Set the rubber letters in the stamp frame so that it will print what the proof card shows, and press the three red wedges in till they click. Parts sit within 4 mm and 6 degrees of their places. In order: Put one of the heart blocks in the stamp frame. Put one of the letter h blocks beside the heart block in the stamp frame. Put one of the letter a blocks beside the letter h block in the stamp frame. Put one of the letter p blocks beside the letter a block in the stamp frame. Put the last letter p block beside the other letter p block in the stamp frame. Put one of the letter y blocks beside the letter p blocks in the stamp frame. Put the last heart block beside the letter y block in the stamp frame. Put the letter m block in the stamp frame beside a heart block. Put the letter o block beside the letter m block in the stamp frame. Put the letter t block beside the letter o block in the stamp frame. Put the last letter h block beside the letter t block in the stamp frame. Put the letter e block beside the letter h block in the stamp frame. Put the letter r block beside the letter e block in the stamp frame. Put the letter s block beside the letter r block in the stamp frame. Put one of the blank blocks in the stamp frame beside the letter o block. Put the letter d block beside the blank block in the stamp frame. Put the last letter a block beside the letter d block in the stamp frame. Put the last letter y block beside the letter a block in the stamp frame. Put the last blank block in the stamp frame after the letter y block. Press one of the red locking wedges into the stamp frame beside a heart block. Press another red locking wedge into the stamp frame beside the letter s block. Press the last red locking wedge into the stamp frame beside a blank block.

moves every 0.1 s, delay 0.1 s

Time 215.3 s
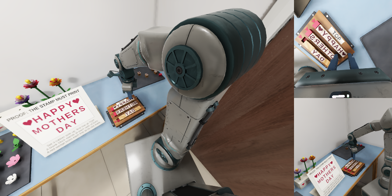C552 R480618350500600499514501599032e520520284

R544500553501534500500
R543500554501534500500e488506530
R543500554500534500500
R542500554500534499500
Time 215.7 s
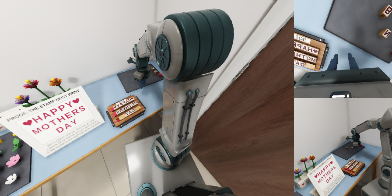C552 R498618372499600500559501581032e516522297

R544501554500534499500
R543501554501534499500
R542501552501534500500
R540501549501532500500
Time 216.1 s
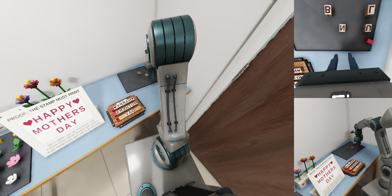C552 R515618393500600500590500545032e513529314

R533504540500525500500
R523507530500518500500
R513509517500511500500
R506509508501506500500
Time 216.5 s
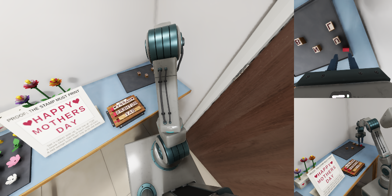C552 R528620408500600499599500513032e513536326

R502507502
R500504500
R500502500
hold
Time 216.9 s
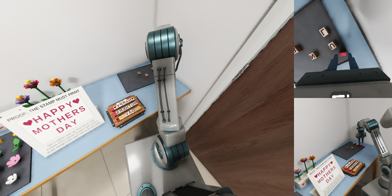C552 R528623409500600500600500510032e513537327

R500500500
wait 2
R500505501
R499510502
R499513502
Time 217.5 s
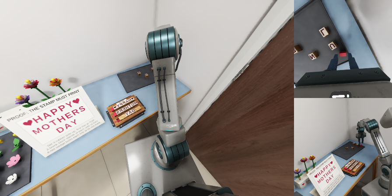C552 R528624410500600500599500510032e513537328

R500512501
R501510500
R500507500
hold
